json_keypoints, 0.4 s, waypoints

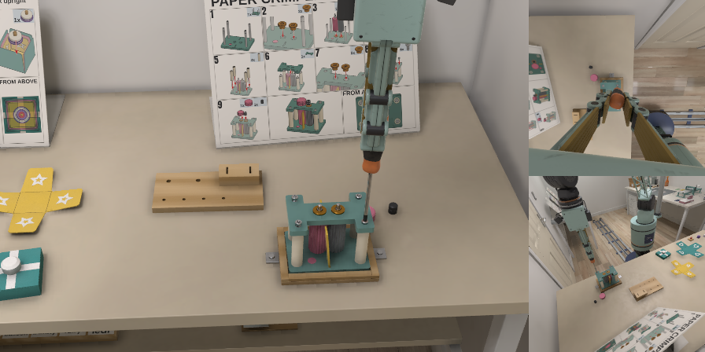R 495 -699 284, 0 0 -100, -99 15 0, 28. Base. Camera -322 -510 869, 77 -3 -63, -5 -100 0
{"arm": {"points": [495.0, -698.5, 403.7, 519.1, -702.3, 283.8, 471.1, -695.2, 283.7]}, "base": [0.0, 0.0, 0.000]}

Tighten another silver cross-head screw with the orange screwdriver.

{"arm": {"points": [493.2, -697.5, 403.8, 510.5, -687.5, 283.7, 475.9, -708.1, 283.8]}, "base": [-0.1, 0.0, 0.000]}
